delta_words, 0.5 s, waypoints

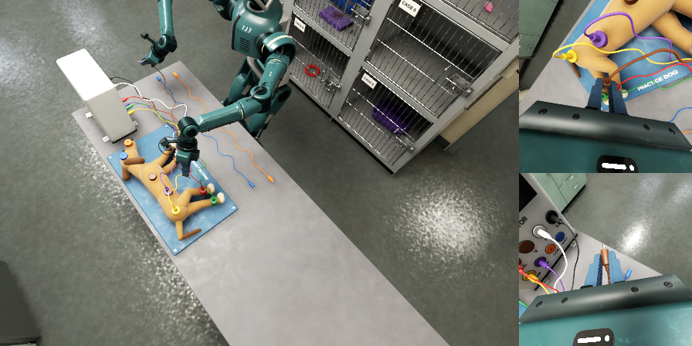R -488 1084 1149, -71 68 17, 17 -7 98, 13. L -219 1076 550, -13 92 -37, 19 39 90, 13. Base. Camera 1266, 6 89 46, 100 -7 0

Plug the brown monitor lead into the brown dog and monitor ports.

R left 33 down 1 near 94 tipnear 2 ccw 28 tipright 2 close 13 L left 75 up 5 away 28 tipaway 6 ccw 25 tipleft 26 close 13 B500500500
